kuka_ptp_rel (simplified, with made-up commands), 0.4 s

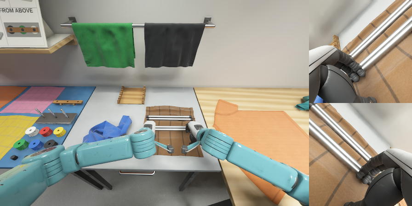R joints 38 42 -56 127 8 -83 64, 465 -165 778, 10 0 -100, 100 0 10, 50, tips 15 15 124, 21 80 125, 4 80 125. L joints 54 18 -76 112 5 -95 77, 468 17 778, 10 0 -99, -99 1 -10, 43, tips 15 -19 124, 21 -77 126, 4 -77 125. Torso joints 233. Base. Head 0 45. Camera 180 0 1290, 71 0 -71, 0 -100 0

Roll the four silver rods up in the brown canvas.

R: PTP_REL {A1 0.33, A2 0.01, A3 0.26, A4 -0.30, A5 1.08, A6 -0.05, A7 -0.36}
R: GRIP(66.8)
R: SET_thumb({thumb_x -0.3, thumb_y -8.4, thumb_z 0.1})
R: SET_index({index_x 0.0, index_y 3.7, index_z 0.2})
R: SET_middle({middle_x 0.0, middle_y 4.5, middle_z 0.0})
L: PTP_REL {A1 0.06, A2 0.12, A3 0.45, A4 -0.16, A5 0.76, A6 0.19, A7 -0.29}
L: GRIP(62.1)
L: SET_thumb({thumb_x -0.3, thumb_y 8.3, thumb_z -0.7})
L: SET_index({index_x 0.0, index_y -3.8, index_z -0.2})
L: SET_middle({middle_x 0.0, middle_y -3.7, middle_z -0.2})
